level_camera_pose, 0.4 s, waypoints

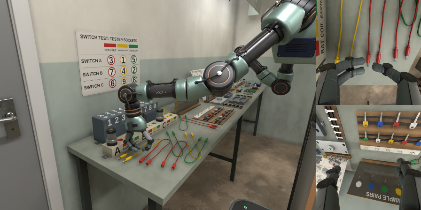R 466 196 1284, -25 89 37, -54 19 -82, 126, tips 0 -75 146, 12 74 147, -12 74 147. L -66 375 647, 16 98 -8, 88 -18 -44, 14, tips 0 16 130, 12 -15 131, -12 -15 131. Base. Camera 420, 0 28 96, 100 -1 0
R616549571475589537446519418126t500500500i500500500m500500500 L483594412516598492588482456014t500500500i500500500m500500500 B500500500

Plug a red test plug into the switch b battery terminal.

L485604411516598492588482456014i500499499m500499499
